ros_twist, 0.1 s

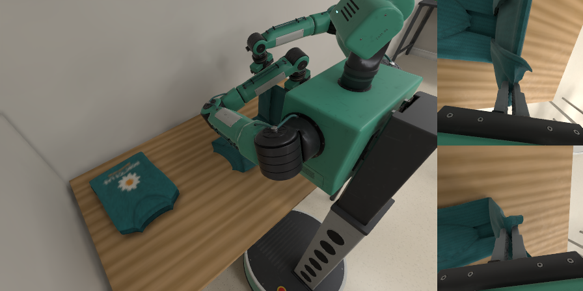R 547 -228 275, 0 -36 -93, 0 -93 36, 8. L 341 -227 273, 1 -35 -94, -1 -94 35, 7. Base. Camera -149 592 884, 57 -41 -72, -63 -78 -5

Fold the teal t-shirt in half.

right_twist: {linear: {x: 0.003, y: 0.061, z: -0.053}, angular: {x: -0.09, y: 0.00, z: 0.00}}
right_gripper: {position: 0.006}
left_twist: {linear: {x: 0.001, y: 0.059, z: -0.051}, angular: {x: -0.11, y: -0.01, z: 0.00}}
left_gripper: {position: 0.006}
cmd_vel: {linear: {x: 0.000, y: 0.000}, angular: {z: 0.00}}
